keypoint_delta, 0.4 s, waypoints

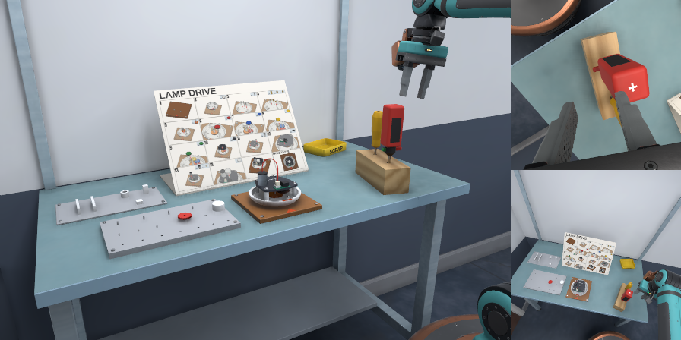R 400 155 1058, -16 99 -3, -97 -16 -16, 40. Base. Camera 410, -1 32 95, 100 3 0

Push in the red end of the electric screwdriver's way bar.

R563565510471511496418457488 B500500500
